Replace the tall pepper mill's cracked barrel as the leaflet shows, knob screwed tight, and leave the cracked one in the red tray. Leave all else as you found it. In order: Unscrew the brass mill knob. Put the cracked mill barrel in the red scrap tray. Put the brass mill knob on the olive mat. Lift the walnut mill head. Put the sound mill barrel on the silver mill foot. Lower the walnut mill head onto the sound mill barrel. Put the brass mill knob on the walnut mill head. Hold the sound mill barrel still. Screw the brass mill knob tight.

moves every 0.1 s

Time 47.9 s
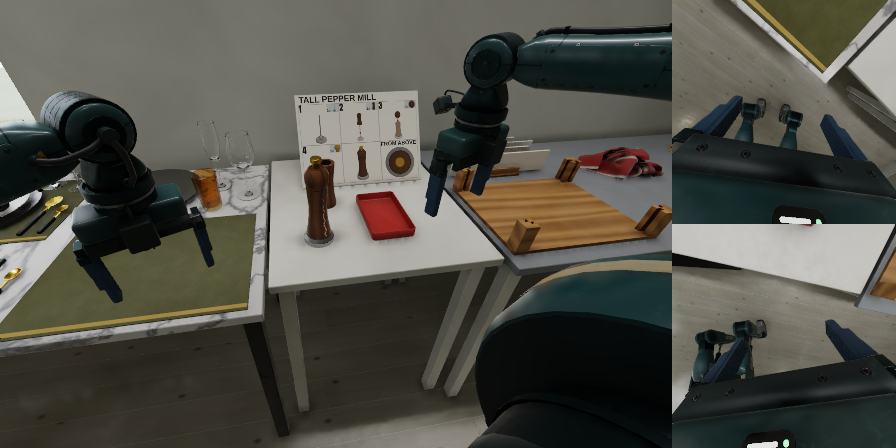C537 R553572354500600499583501555110e606513300 L440580320500600501583499555110e401538256

hold
B501498498
B504494493
B509487487
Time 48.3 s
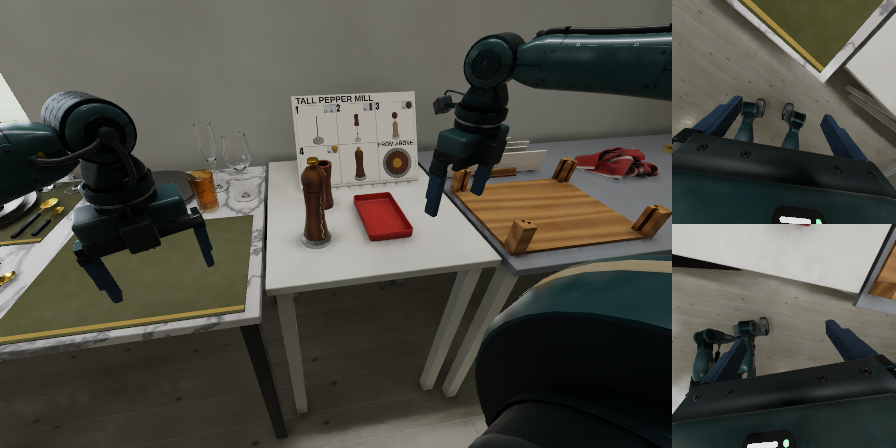C537 R555567359500600500584500555110e606509305 L442576325500600501584499555110e401533261

B514481480
B517475474
B520470469
B522466466
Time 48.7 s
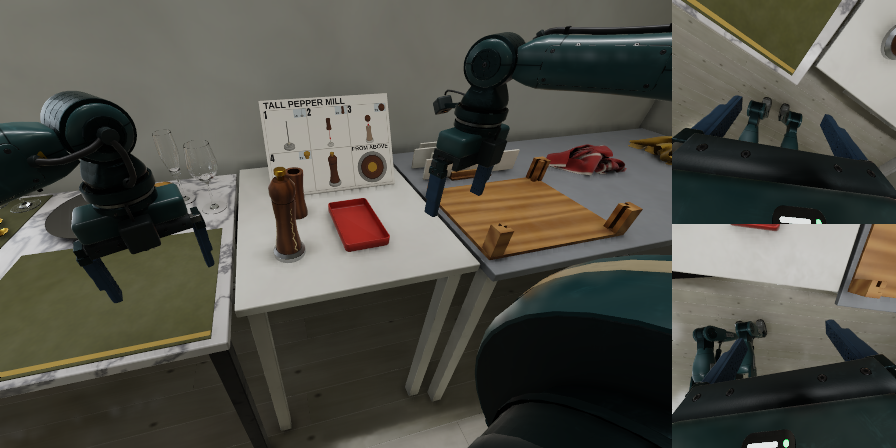C537 R553567362500600500584500554110e603508307 L440575329500600501584499554110e398532263

B524463463
B525462461
B525463462
B524465463
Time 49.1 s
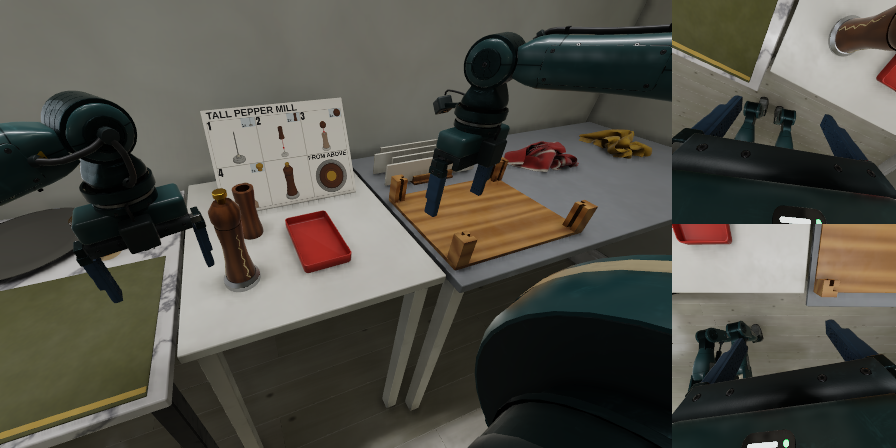C536 R555570361500600499583501556110e606511306 L442578326500600501583499556110e402536259

B522467466
B520470469
B517475474
B513481480
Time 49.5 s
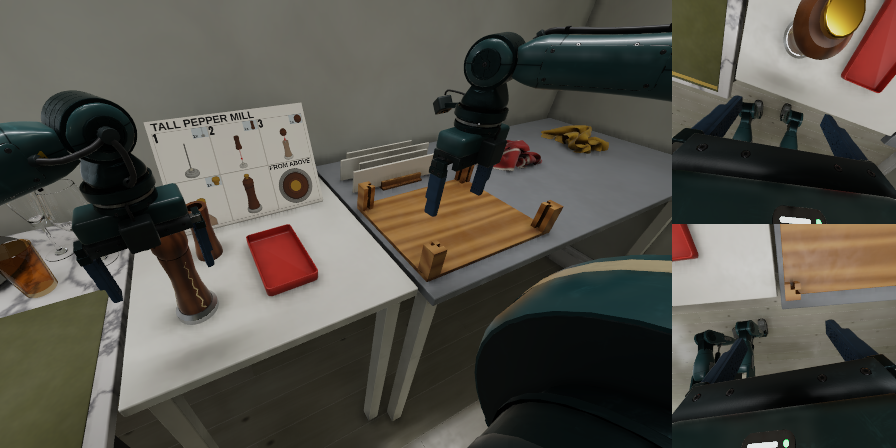C537 R554572359500600499583501555110e605513304 L441580324500600500583500555110e401537259

B508487487
B504494494
hold
hold
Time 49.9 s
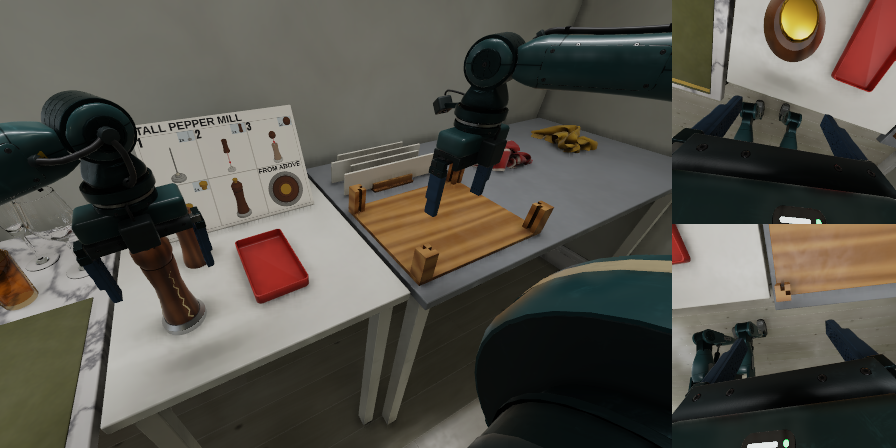C537 R551570360500600499583501556110e604511306 L439578324500600501583499556110e399535261

hold
hold
hold
hold
R498502500504496503468 L501492502500505500460
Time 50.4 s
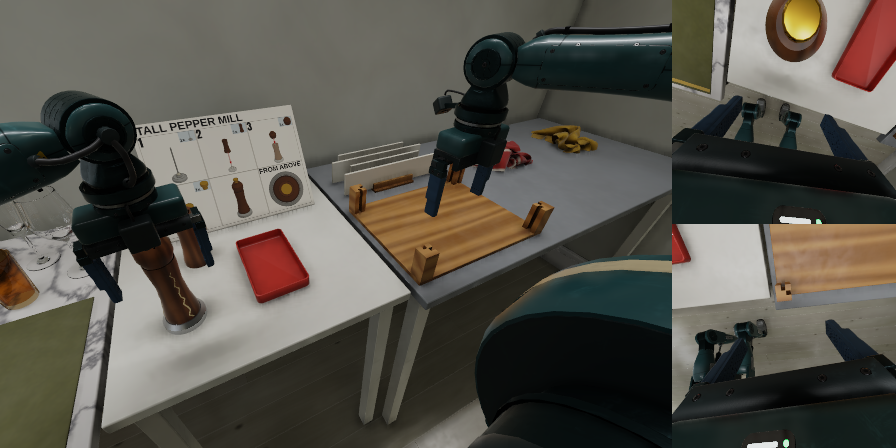C537 R554571360500600499583501555110e606512306 L441579326500600501583499555110e401536263

R493506499509490507500 L502482506500509500460
R483512497514485511500 L501471512500513500460
R471516495516482514500e514509482 L497465518500516500460
R458519493516480516500e509507488 L487465524500517500463
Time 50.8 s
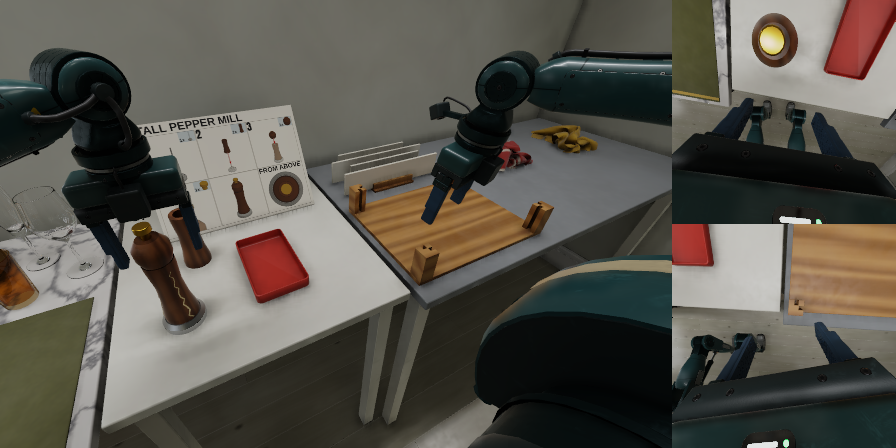C537 R547576359484597515571501570078e612518301 L441569331500600501592499540078e406531266

R450519491515481517500 L480469527500517500500
R444519490513482517500 L474480529500517500500
R442517490511483517500 L472491527500516501500
R441515490508485516500 L478504520500512501500
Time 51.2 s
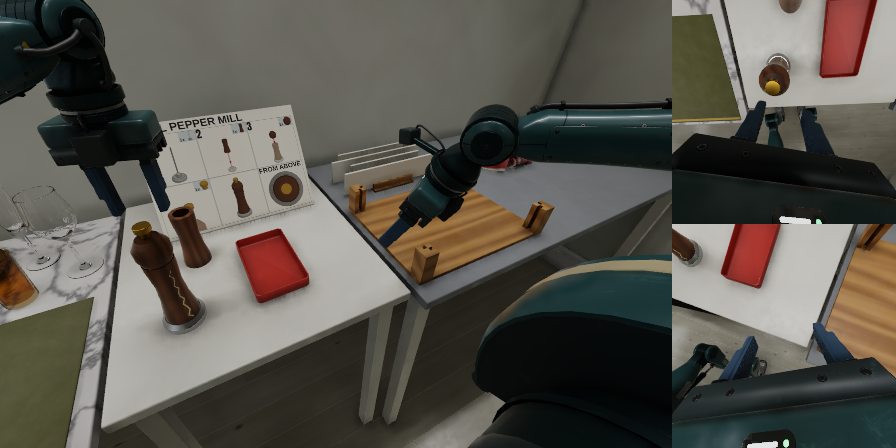C537 R528582356459588525553500585078e613525303 L433559341501600500598499519050e417525271

R441514490507486515500 L486510512500508501500
R441513491506487514500 L493510505500504501500
R442512492505488513500 L497504502
R442512492504489513500
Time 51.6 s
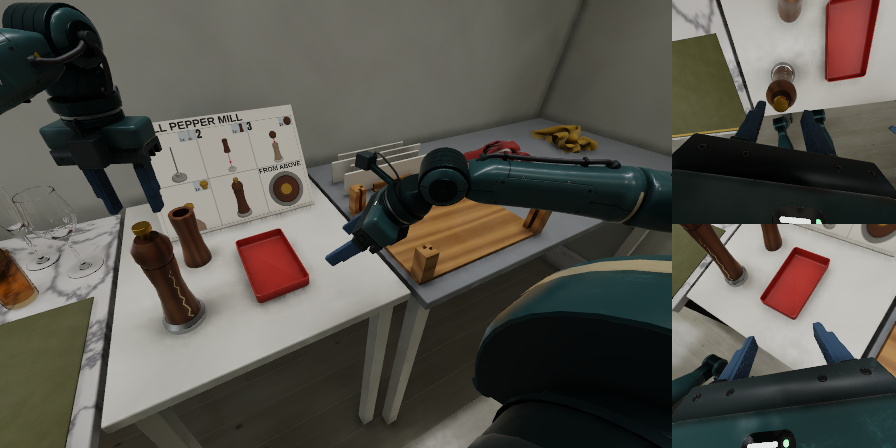C537 R503588352437574523534500594078e607547315 L428562345500600499600500509050e420525273

R442511492504490513500
R442510492503490512500e463552517
R443509493502491511500
R443509493502491511500 L500501500
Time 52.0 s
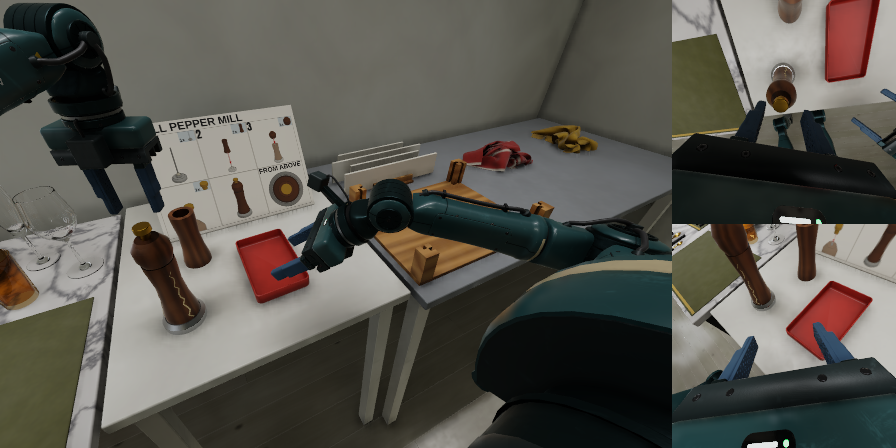C537 R475592348421559514518500598078e592570322 L428562345500600500600500509050e420525273

R443509493502491511500
R443509494501491511500
R446508495500492510500
R456508496500495506500
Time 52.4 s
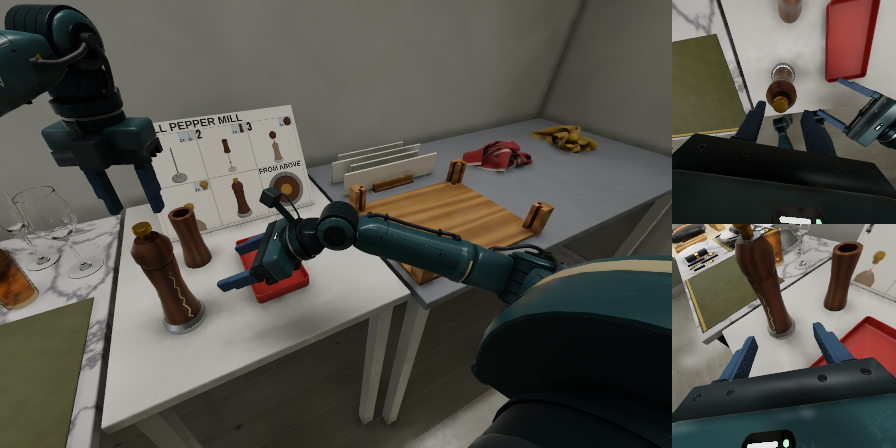C537 R452596345411546504505500600078e572584325 L428563345500600500600500509050e420526273

R468506498
R483504500
hold
hold
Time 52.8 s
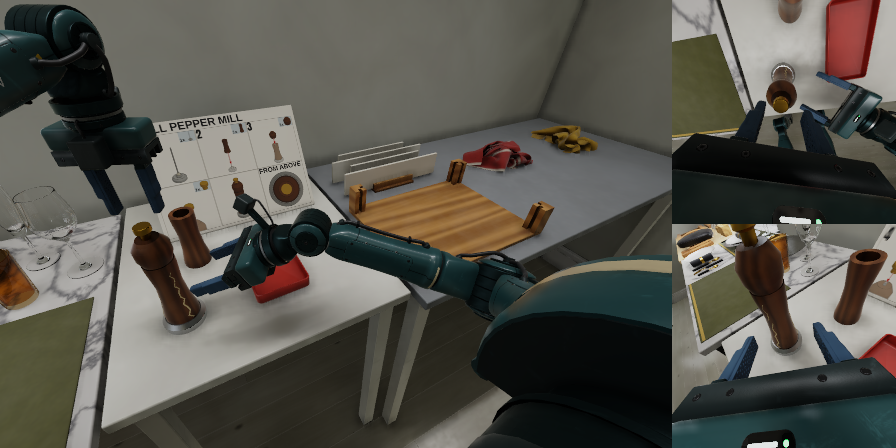C537 R443597344410544503503500600078e564588326 L428563345500600500600500509050e420526273

R501501501
hold
hold
hold
R496504496500500501486 L499506498500500500488
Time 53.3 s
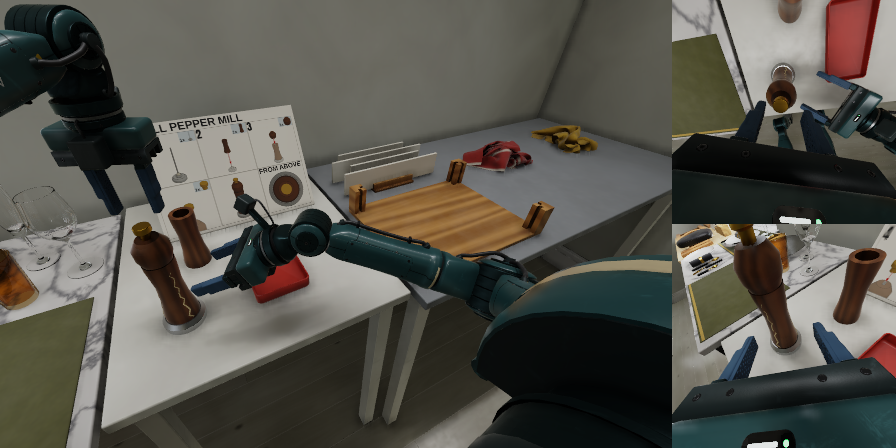C537 R443597344410544503503500600078e564588326 L428563345500600500600500509050e420526273

R491508492 L499512496
R485510492500500500500 L499516496
R480508496 L499515497
R478507499 L499515498
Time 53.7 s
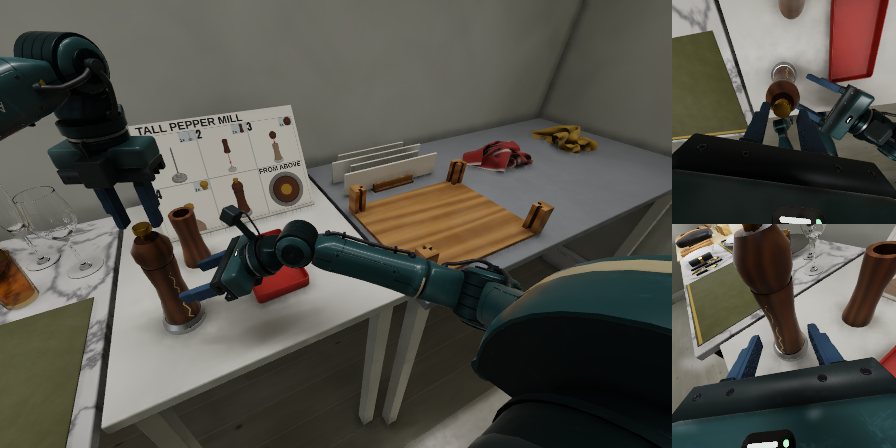C537 R436601342410544503503500600064e559590325 L427569343500600500600500509038e416529271

R478507500 L499514498
R478506500 L500509499
R479505501
R480506501
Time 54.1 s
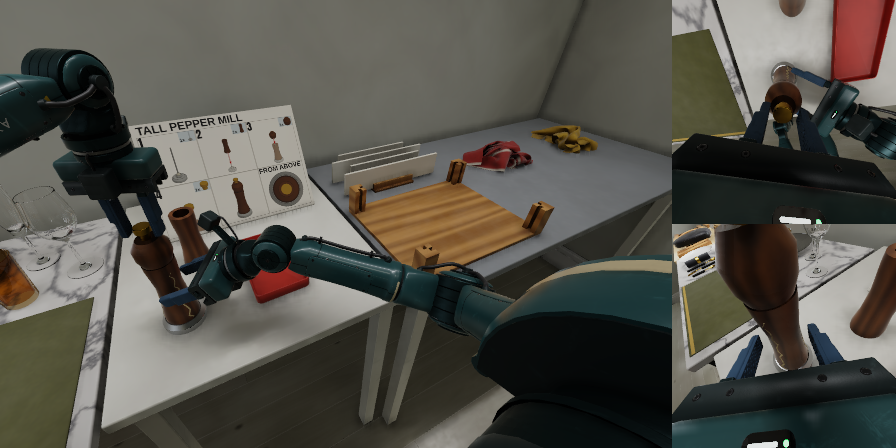C537 R427603342410544503503500600064e550592325 L427572343500600500600500509038e414531271

R483505501 L500500500
R489503500
hold
hold
hold
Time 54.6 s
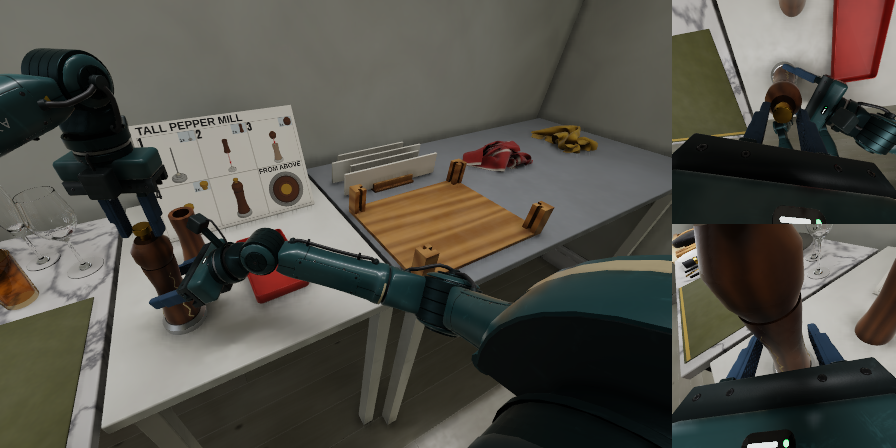C537 R423605342410544503503500600064e545593324 L427572343500600500600500509038e414531271

R500500500500500500460 L500500500500500500462
R500500500500500500460
R500500500500500500460
R500500500500500500460
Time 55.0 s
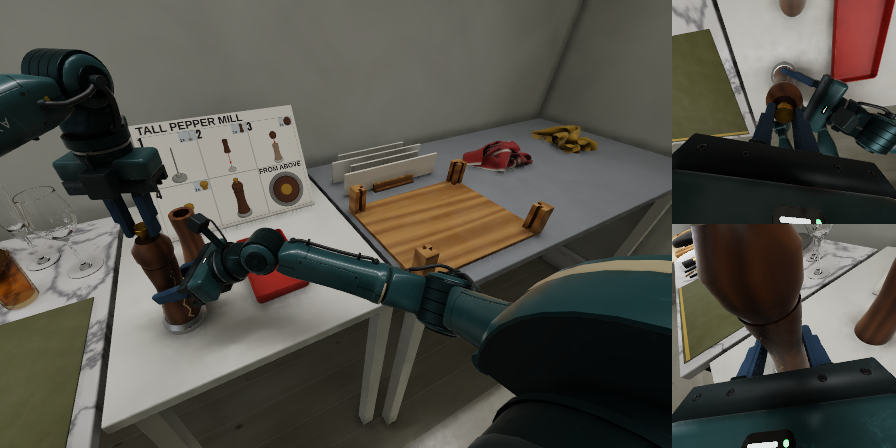C537 R423605342410544503503500600046e545593324 L427572343500600500600500509024e414531271

R500500500500500500460
R500500500500500500490
R500500500500500500490 L501500500500498500500
R500500500500500500490 L501500500500493500500
L501500500500488500500
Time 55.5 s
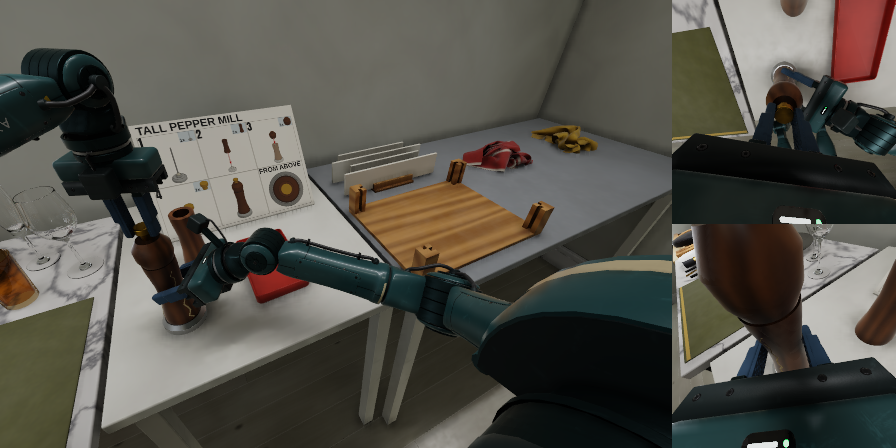C537 R423605342410544502503500600045e545592324 L427572343500600500599500513024e414531271

L500500501501483500500
L500500501501478500500
L500500500500473500500
L500500500500467500500
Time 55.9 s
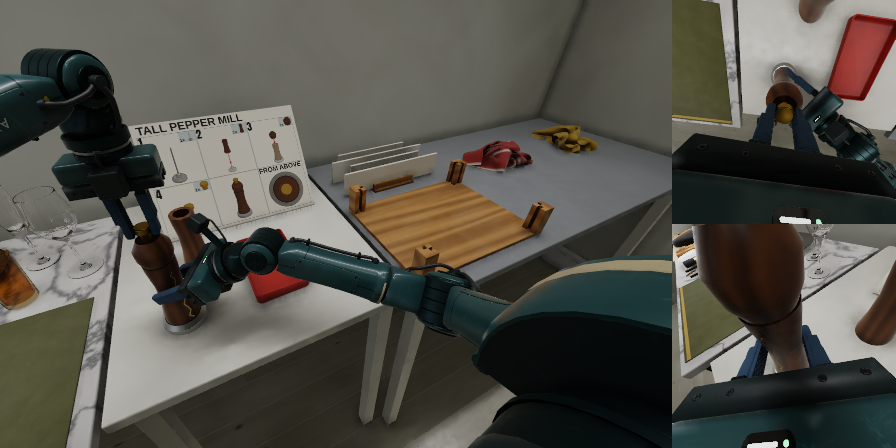C537 R423605342410544503503500600045e545592325 L427572343500600500593500536024e414531271

L500500500500460500500
R500500500 L499500500500453500500
L499500500500448501500
L499500500500445501500
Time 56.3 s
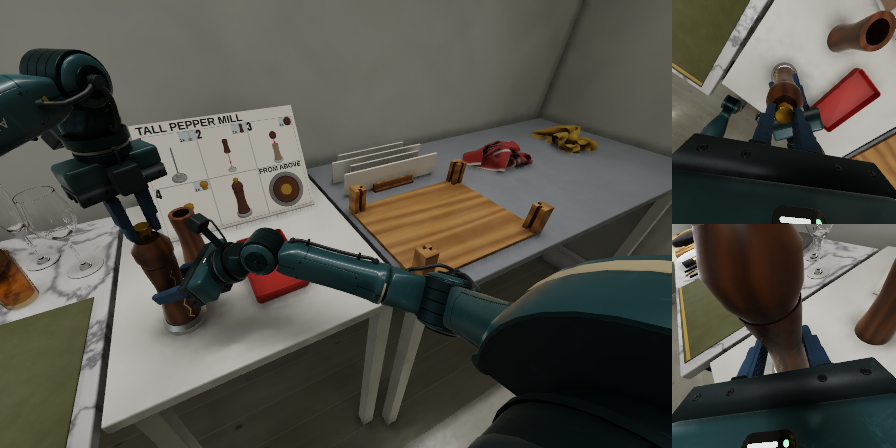C537 R423605342410544503503500600045e545593324 L427572343501600500548500588024e414531271

L499500500500444501500
L499500500500443501500
L499500500500443501500
L500500500500443501500
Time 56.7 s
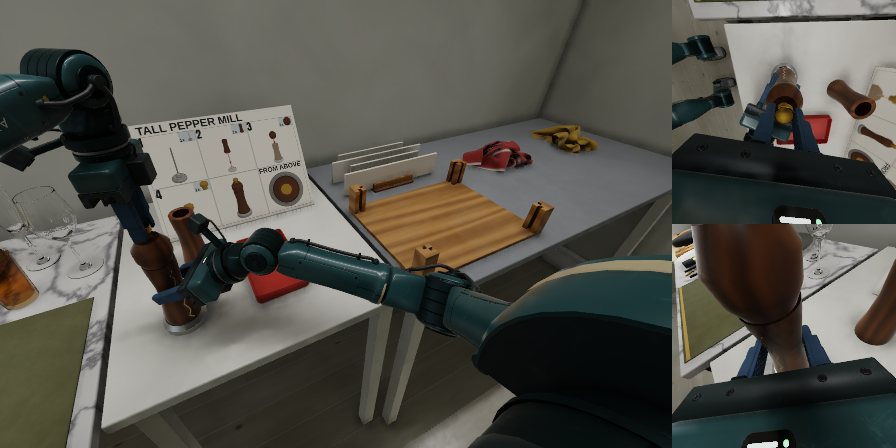C537 R423605342410544503503500600045e545593324 L427572343500600500469500595024e414531271

L500500500500444500500
L500500499500444500500
L499500499500444501500
L500500499500443501500
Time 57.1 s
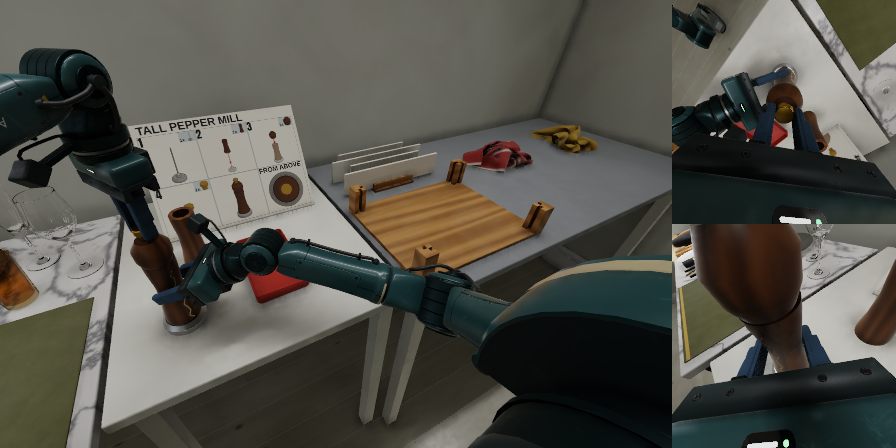C537 R423605342410544503503499600045e545593324 L427572343500600500414500551024e414531270

L500500500500443501500
L500500500500444501500
L500500500500444501500
L500500499500443501500
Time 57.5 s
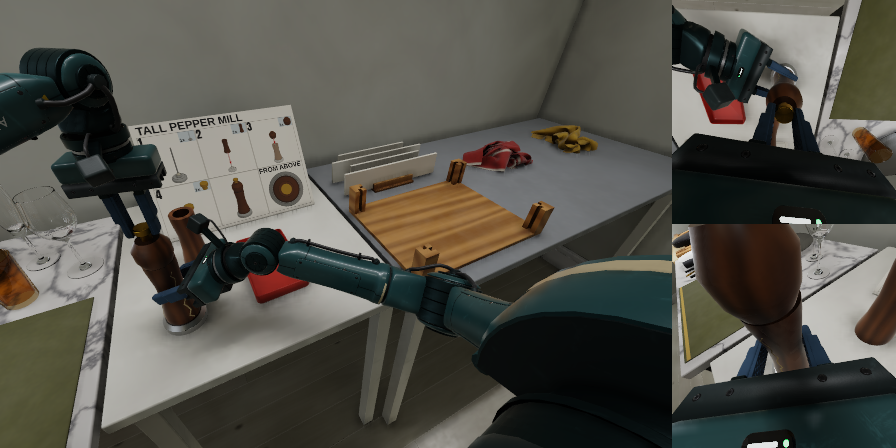C537 R423605342410543503503500600045e545593324 L427572343500600500407500463024e414531271

L500500499500443501500
L500500499500443501500
L501500500499444500500
L501500500499444500500
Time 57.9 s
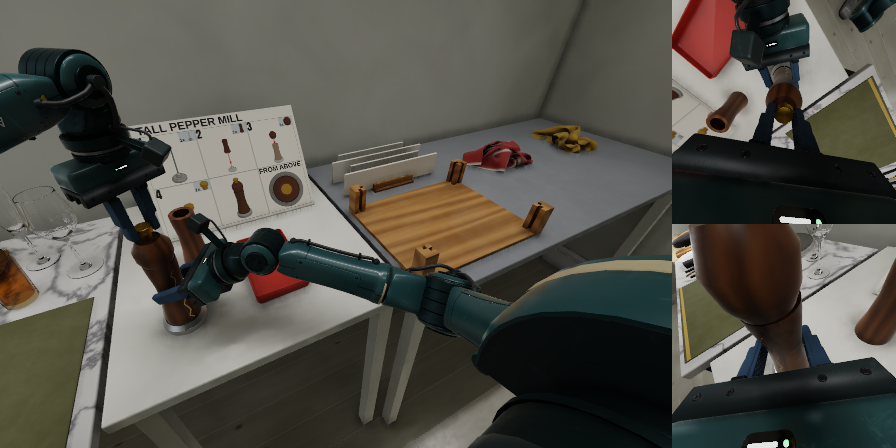C537 R423605342410543503503500600045e545593324 L427572343500600501454501411024e413530270

L501500500500443500500
L501500499500443500500
L500500500500444500500e501504502
L501500500500444500500
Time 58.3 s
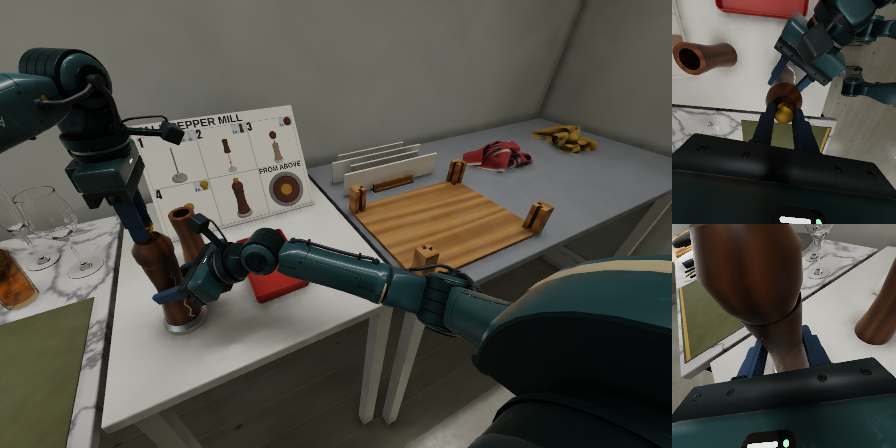C537 R423605342410544503503500600045e545593324 L427572343500600500542500409024e414531270

L501500500500443500500
L500500500500456500500
L500500500500477500500
hold
